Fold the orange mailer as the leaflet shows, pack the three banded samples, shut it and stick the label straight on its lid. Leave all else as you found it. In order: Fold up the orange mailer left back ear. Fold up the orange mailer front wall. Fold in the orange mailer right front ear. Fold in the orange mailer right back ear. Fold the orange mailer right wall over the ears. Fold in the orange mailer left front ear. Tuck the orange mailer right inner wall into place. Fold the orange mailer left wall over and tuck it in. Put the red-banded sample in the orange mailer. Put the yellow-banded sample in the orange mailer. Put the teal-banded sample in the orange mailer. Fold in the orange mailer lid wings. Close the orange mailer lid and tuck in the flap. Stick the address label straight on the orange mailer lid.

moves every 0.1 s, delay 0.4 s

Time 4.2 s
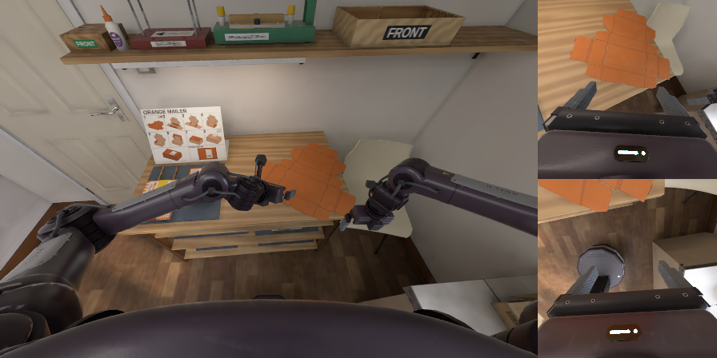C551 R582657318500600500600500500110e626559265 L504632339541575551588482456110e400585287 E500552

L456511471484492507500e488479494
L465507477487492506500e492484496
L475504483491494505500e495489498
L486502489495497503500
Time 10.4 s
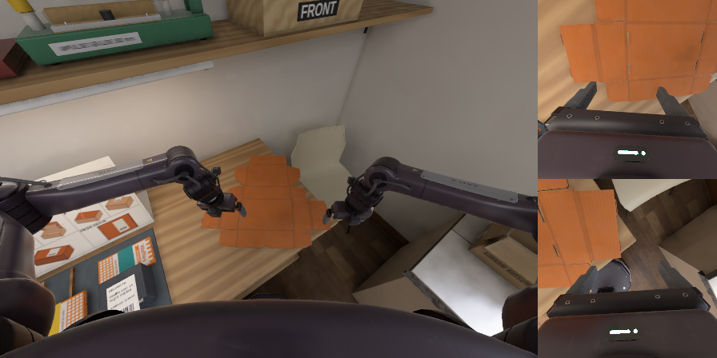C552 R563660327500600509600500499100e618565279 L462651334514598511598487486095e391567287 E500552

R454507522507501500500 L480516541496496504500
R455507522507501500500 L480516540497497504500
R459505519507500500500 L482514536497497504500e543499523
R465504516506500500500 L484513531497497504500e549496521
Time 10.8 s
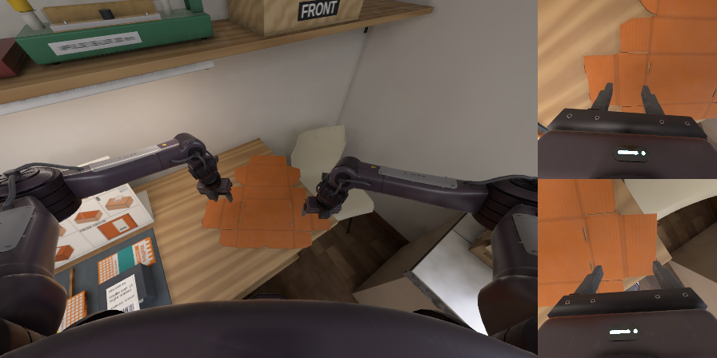C551 R542663338500598521600500499090e605569292 L453659353507600506599493492040e401568296 E500552

R466504515506500500500 L487508526499498503500e547499518
R462505517506500500500 L493502514500499502500
R462505517506500500500 L498499503
R477502509504500500500
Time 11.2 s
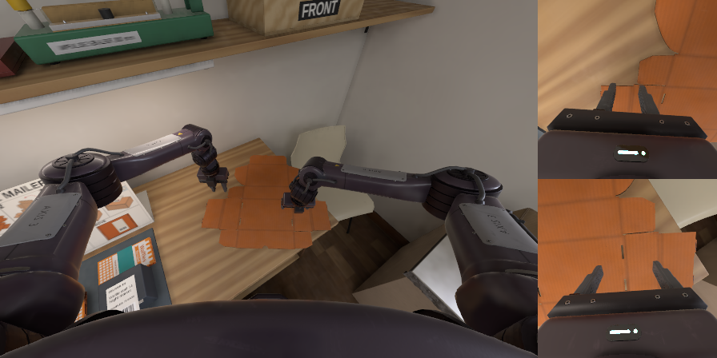C552 R524666346501595530600500498090e590574300 L445666369502600500600498497040e419567305 E500552

hold
hold
hold
hold
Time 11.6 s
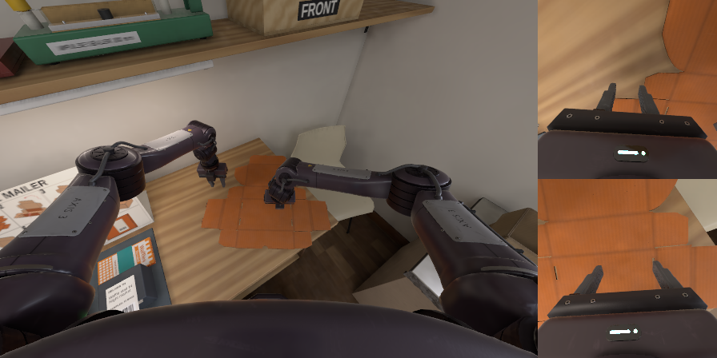C552 R510668353501593537600499498090e577578304 L444667373500600500600500497040e426567307 E500552

hold
L500499497
R501499499 L501499496
hold
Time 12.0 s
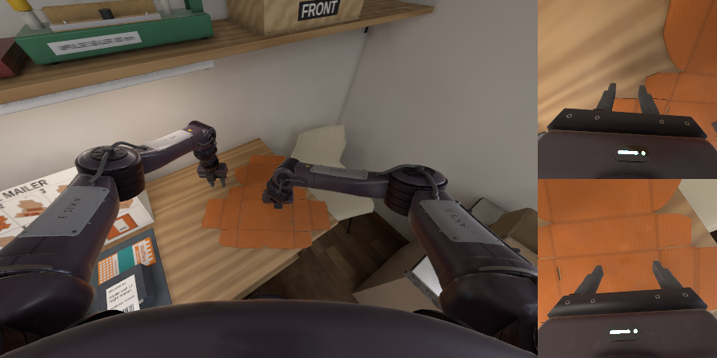C552 R510668353501593537600500498090e576578304 L443667373500600500600500498040e425567307 E500552

hold
R501505499 L498510499
R500511500e495501501 L496520500
R500514500 L498515499
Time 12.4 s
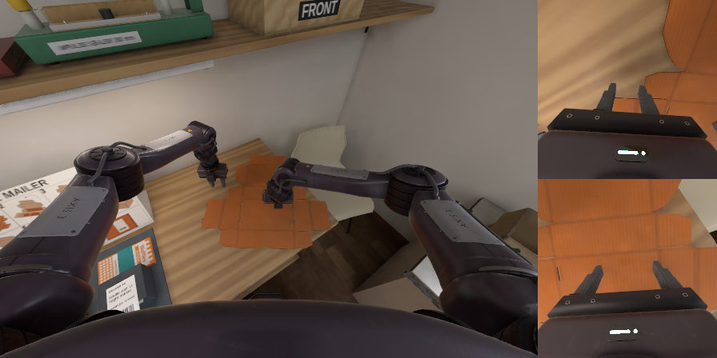C552 R510668353501593537600500498090e577578304 L444667373500600500600500498040e425567307 E500552

R499512500
R499513499
R499512499
R500508499500501500500
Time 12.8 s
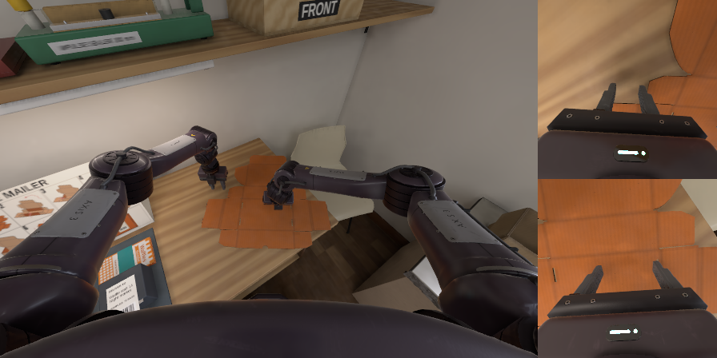C552 R510672354501593537600500498090e575578304 L443673373500600500600500497040e429571307 E500552

R501508499
hold
hold
hold
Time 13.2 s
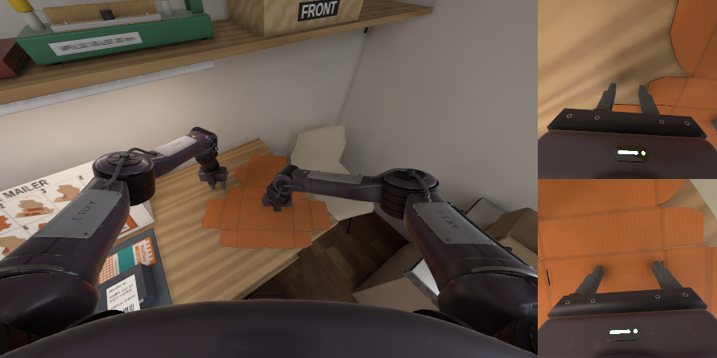C551 R509675355501592538600500498089e574580305 L442673374500600500600500498040e429571308 E500552

hold
hold
L500499500
hold
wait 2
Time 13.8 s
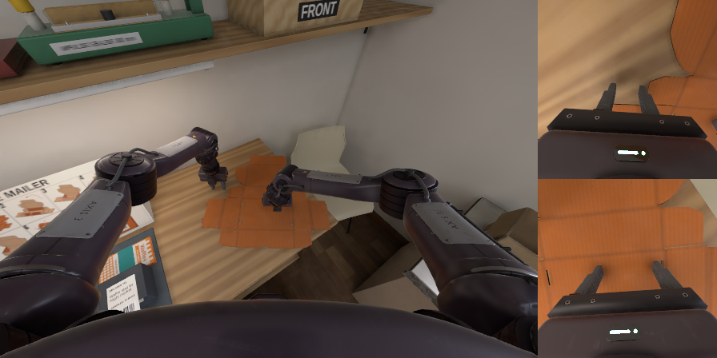C551 R509675355501593538600500498089e574580305 L442673374500600500600500498040e430571308 E500552

L501503499
L503507499
L504508499
L504507498
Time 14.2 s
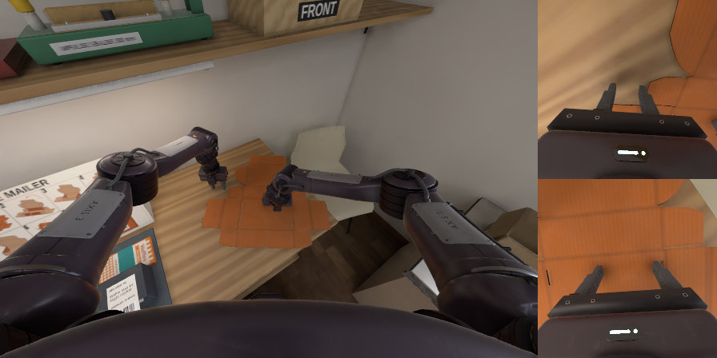C551 R509675355501593538600500498089e574580305 L442673374500600500600500498040e430572308 E500552

L505504498
L506501499
L506500499
L505500498
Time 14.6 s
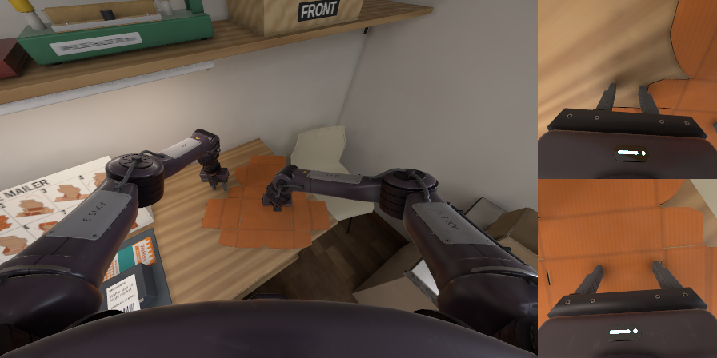C551 R509675355501593538600500498089e574580305 L444676375500600500600500497040e435574308 E500552

L505496498500500498500
L505492498500500495500
L506488498500501490500
L509484498500501485500
